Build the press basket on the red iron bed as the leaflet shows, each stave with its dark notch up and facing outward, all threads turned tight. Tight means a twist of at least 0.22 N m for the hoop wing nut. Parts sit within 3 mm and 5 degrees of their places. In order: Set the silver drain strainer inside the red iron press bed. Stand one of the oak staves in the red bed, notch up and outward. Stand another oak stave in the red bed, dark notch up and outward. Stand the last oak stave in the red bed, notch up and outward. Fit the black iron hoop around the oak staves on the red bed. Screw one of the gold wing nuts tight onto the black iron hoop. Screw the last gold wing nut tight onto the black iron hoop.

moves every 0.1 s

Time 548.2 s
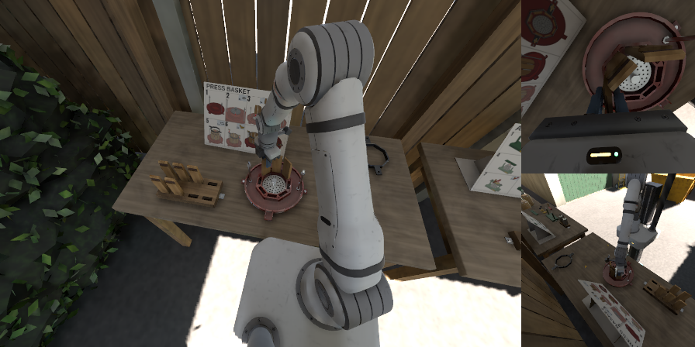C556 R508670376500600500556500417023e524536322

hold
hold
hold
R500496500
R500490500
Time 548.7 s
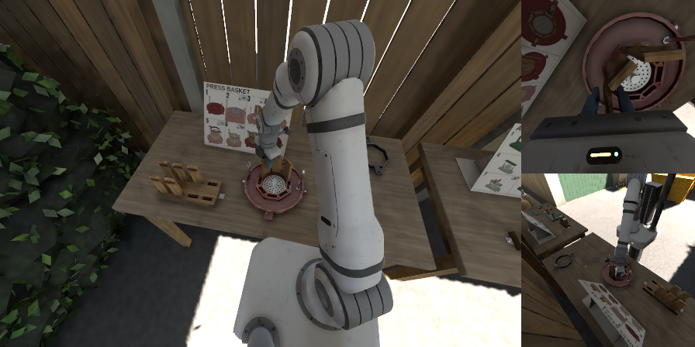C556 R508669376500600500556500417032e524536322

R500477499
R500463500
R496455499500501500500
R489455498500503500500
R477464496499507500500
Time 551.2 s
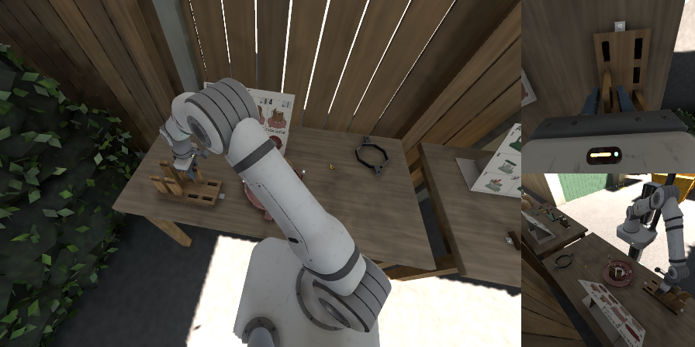C556 R433671366500600500481500402032e485553315

hold
hold
R501500499
hold
R500500500
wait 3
R500500500500501500468
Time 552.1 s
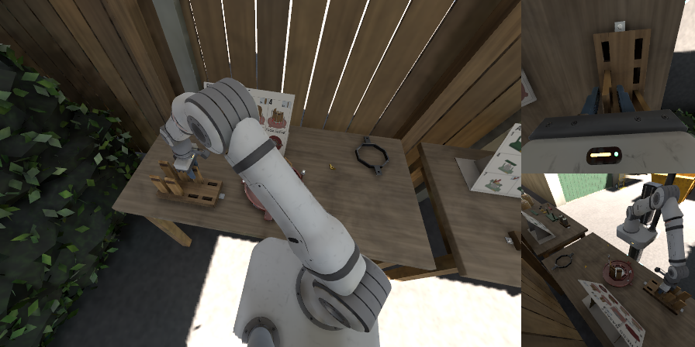C556 R433671365500600500481500402032e485553315

hold
hold
hold
hold
hold
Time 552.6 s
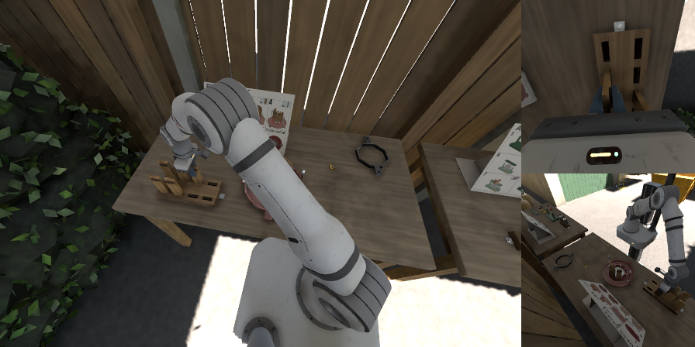C556 R433671365500600500481500402013e485553315

R500496500
R500489500
R501475499
R502460499500499500500
R508452496500496500500
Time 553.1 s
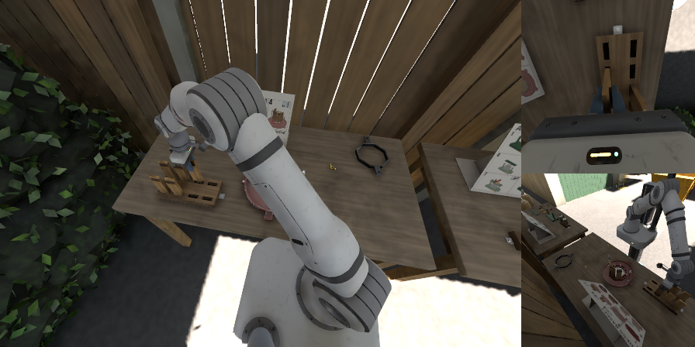C556 R434658365500600500482500402013e488547313

R518453492500491500500
R532463487500485500500
R546476483500479500500
R556488482500475500500
R560496483500473499500
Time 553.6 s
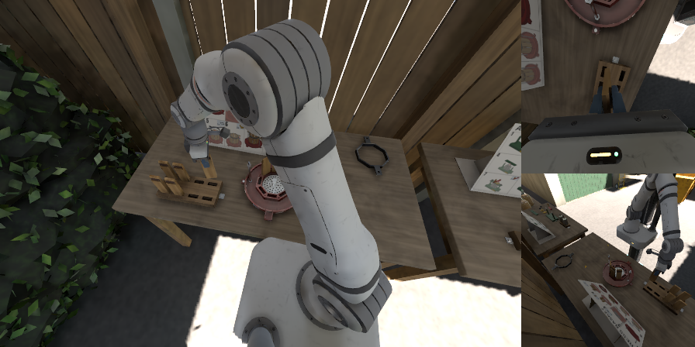C556 R456644357499600500518501402013e504530302

R563499486500472499500
R564499489500471499500
R564499493500471499500
R564499496500471499500
R565500500500471499500
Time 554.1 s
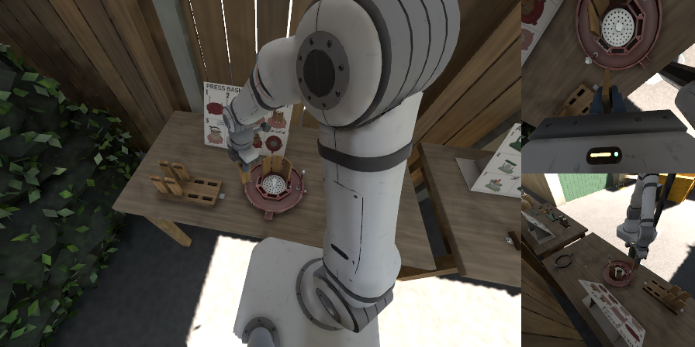C556 R491643352499600500566500425013e522520295

R565499504500471499500
R565499508500471499500
R564499511501471499500
R559503513501473499500
R551508513500477499500
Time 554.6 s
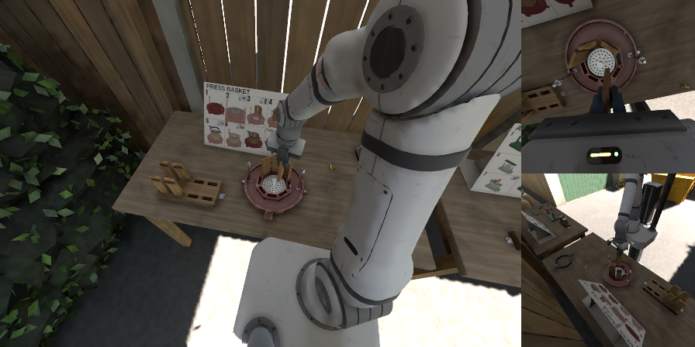C556 R524644356499600500595501468013e536517294

R538519512500483499500
R524531509500490499500
R512534505500495499500
R504525503
R500514501
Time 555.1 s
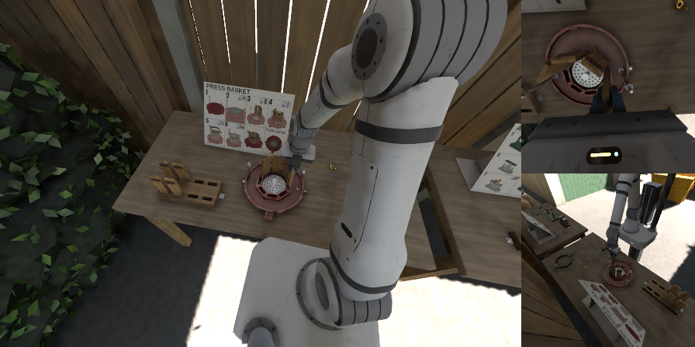C556 R533658359500600499598500481013e539522305

R499506500
hold
R500500500
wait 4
R500504499
R500509499
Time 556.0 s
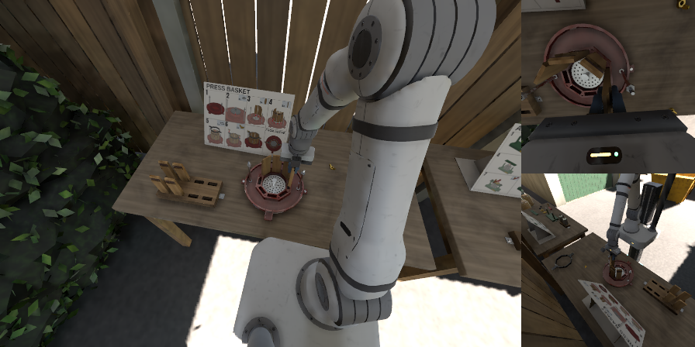C556 R533659359500600500598500481013e539523308

R499513499
R499515499
R500514499
R501513500
R500511500
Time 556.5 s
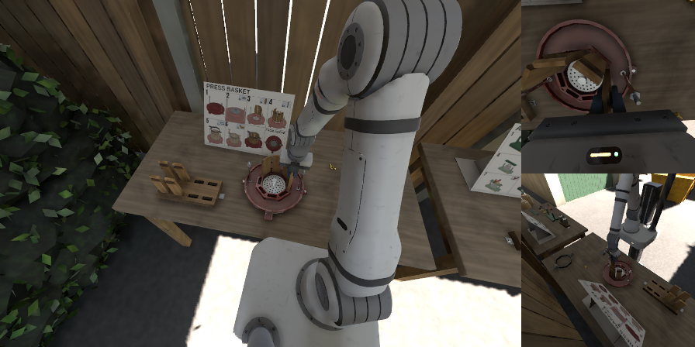C556 R532667359500600500598500481013e538527313

R500509500
hold
R500501500
hold
hold
R500501500500500500519
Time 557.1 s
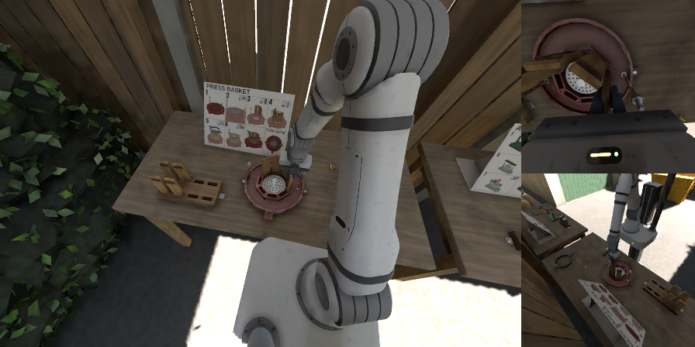C556 R532669359500600500598500481013e538528315

hold
hold
hold
hold
hold
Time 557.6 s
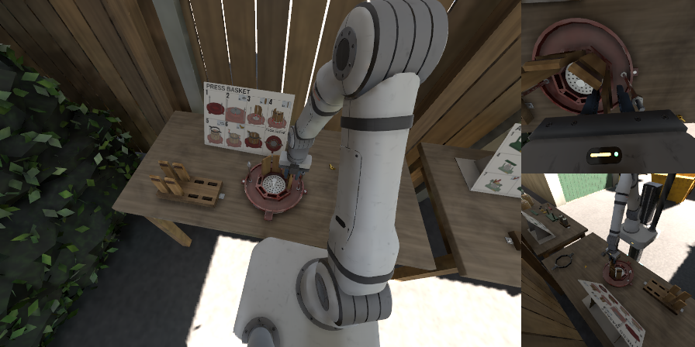C556 R532669359500600500598500481032e537528316

R500495500
R500488500
R500474499
R499458499
R493450499500497500500
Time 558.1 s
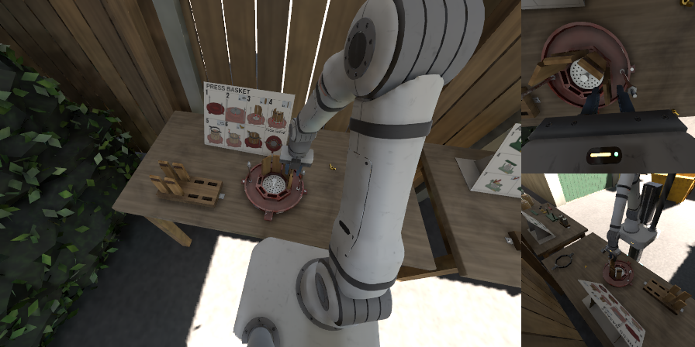C556 R532661358500600500598500481032e539522306

R482451498500493500500
R467462497500488500500
R452477496500482500500
R441490496500477500500
R435499496500475500500
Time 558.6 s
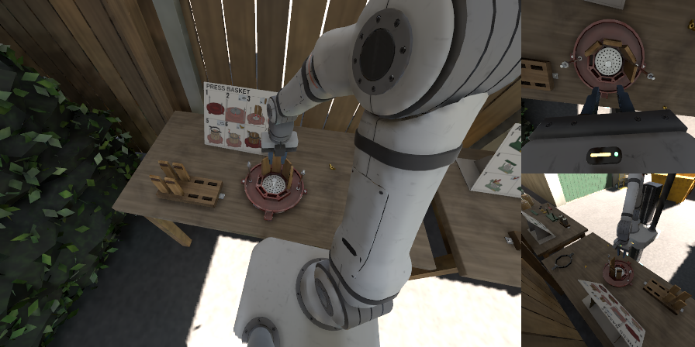C556 R512641357500600500600499508032e533517294

R434503495499475501500
R433504494499475501500
R433503494500474501500
R432504494500474501500
R433504495500474501500
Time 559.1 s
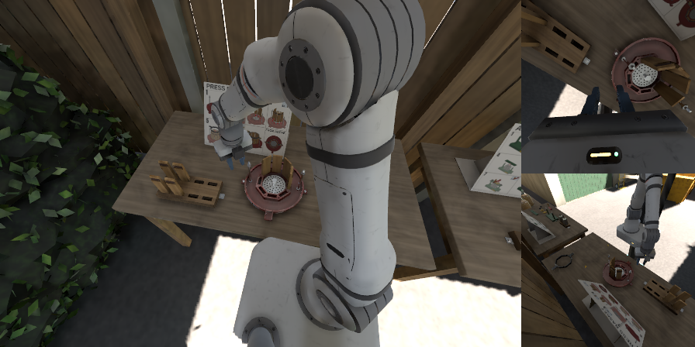C556 R477643355500600500585500553032e517522298

R433504495500475500500
R433504495500475501500
R433504495500474501500
R433504495500474501500
R433504495500474501500
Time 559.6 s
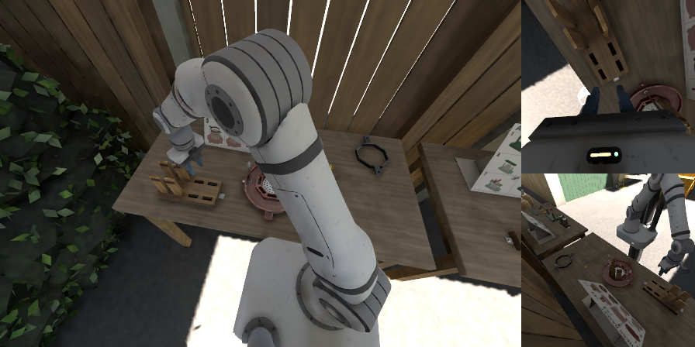C556 R440644352500600500551500586032e497533301

R438507495500476501500
R446512496500480500500
R460522498500485500500
R476534499500491501500
R490541500500496501500
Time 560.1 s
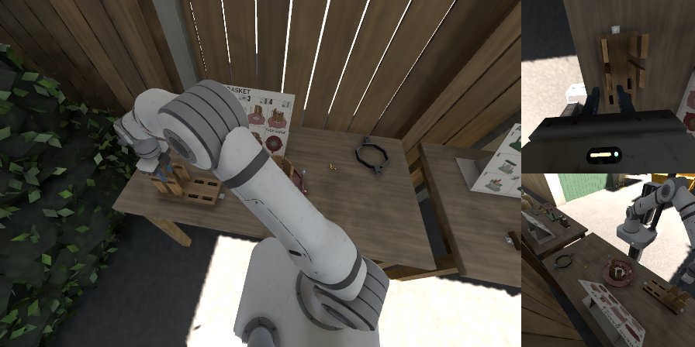C556 R416654351501600500520500598032e481548304

R497541500
R500535500
R500525500
R501515500
hold
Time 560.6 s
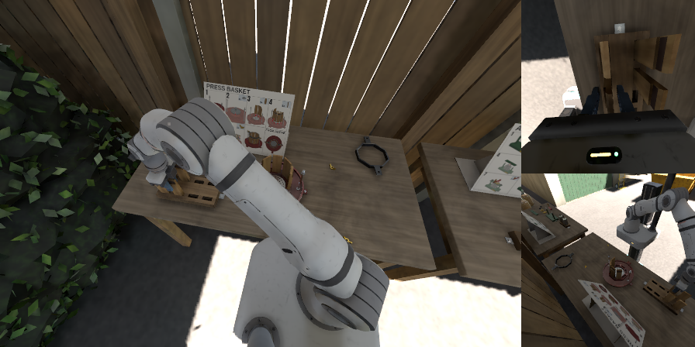C556 R415670351500600500519500598032e476556307

R500501500
hold
R500500500
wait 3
R500500500500500500468
hold
hold
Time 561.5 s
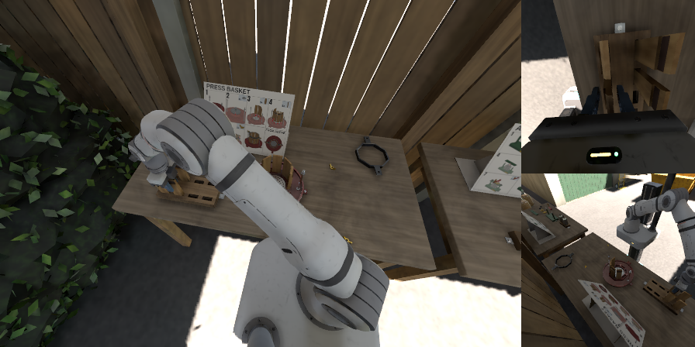C556 R415671351500600500519500598032e475556307

hold
hold
hold
hold
hold
R500496500
